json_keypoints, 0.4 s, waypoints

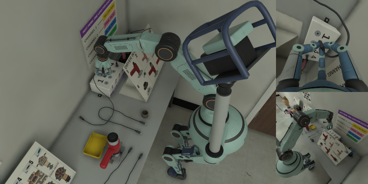R 612 30 175, 13 -4 -99, 99 -3 13, 6, tips 0 -15 145, 11 6 145, -5 3 144. Base. Camera 53 814 1276, 23 -54 -81, -92 -39 0
{"arm": {"points": [596.0, 35.3, 293.4, 598.8, 30.9, 172.8, 624.6, 30.0, 176.2], "thumb": [0.0, -15.2, 144.6], "index": [10.5, 5.8, 145.1], "middle": [-5.1, 2.6, 144.0]}, "base": [0.0, 0.0, 0.000]}

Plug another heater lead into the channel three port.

{"arm": {"points": [585.8, 3.9, 296.5, 597.4, -16.5, 177.8, 618.4, -37.6, 187.6], "thumb": [0.0, 2.6, 133.9], "index": [-14.5, -9.1, 126.1], "middle": [18.0, -10.0, 125.0]}, "base": [0.1, -0.1, 0.000]}
